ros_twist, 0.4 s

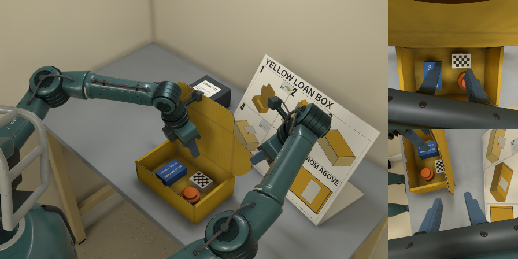R 605 -195 209, 0 53 -85, 100 0 0, 40. L 553 3 133, 28 -9 -96, -23 -97 3, 42. Base. Camera -74 -626 1006, 53 52 -67, 70 -71 0

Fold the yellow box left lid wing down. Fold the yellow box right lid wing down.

right_twist: {linear: {x: 0.000, y: 0.000, z: 0.000}, angular: {x: 0.00, y: 0.00, z: 0.00}}
right_gripper: {position: 0.040}
left_twist: {linear: {x: -0.019, y: 0.104, z: 0.048}, angular: {x: -0.10, y: -0.10, z: -0.70}}
left_gripper: {position: 0.040}
cmd_vel: {linear: {x: 0.000, y: 0.000}, angular: {z: 0.000}}
